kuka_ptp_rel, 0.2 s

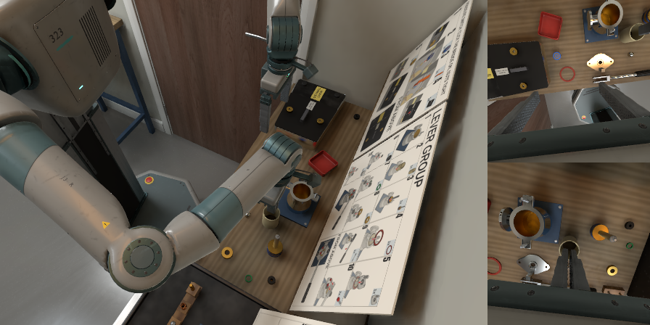R joints 70 25 -82 91 -109 89 -103, 626 -97 99, 0 0 -100, -20 -98 0, 5. L joints 112 28 -128 110 101 -59 61, 563 150 207, 0 0 -100, -20 -98 0, 128. Torso joints 835. Base. Camera 661 -497 903, -16 54 -83, 96 29 0

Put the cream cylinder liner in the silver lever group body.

R: PTP_REL {A1 -1.71, A2 -0.47, A3 -0.93, A4 -1.69, A5 -1.54, A6 -2.05, A7 -0.75}
R: GRIP(7.6)
